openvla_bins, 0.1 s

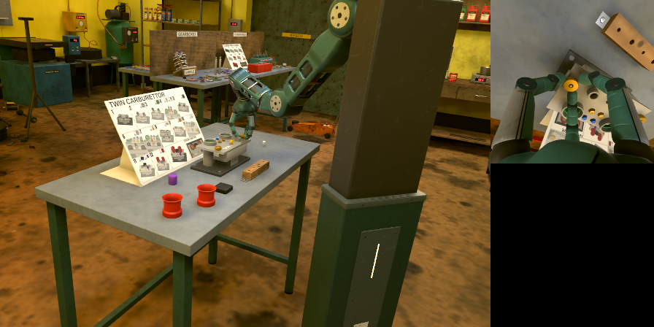R -7 -116 1567, -6 94 34, -43 28 -86, 26, tips 0 -22 152, 18 10 151, -19 11 152. Base. Camera 545, 7 -94 -35

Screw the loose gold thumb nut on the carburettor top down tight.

128 128 128 130 88 113 48 128 127 128 128 129 128 128 128 128 128 128 128
